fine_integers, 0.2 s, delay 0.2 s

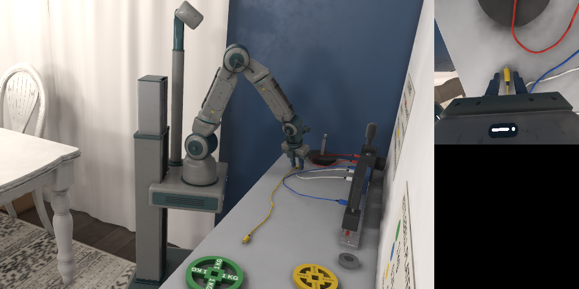R 481 86 15, 25 33 -91, 79 -61 -1, 29. Base. Camera 232 -1399 599, -7 94 -33, 99 10 6
48068,8634,1518,-25979,-12706,-5659,2903,0,0,0

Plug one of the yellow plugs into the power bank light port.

48143,8777,1310,-25978,-12705,-5658,0,1,0,1
